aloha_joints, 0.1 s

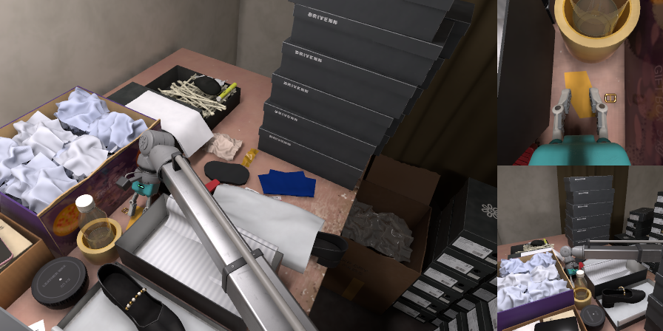R joints -17 229 272 32 -109 63, 900 361 24, -45 39 -80, 65 76 0, 27. Torso joints 481. Camera 344 283 746, 66 -26 -71, -29 -95 8
[-0.295, 0.229, 0.272, 0.561, -1.898, 1.095, 0.39, 0.481]

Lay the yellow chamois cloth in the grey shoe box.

[-0.309, 0.224, 0.266, 0.485, -1.845, 1.080, 0.39, 0.480]
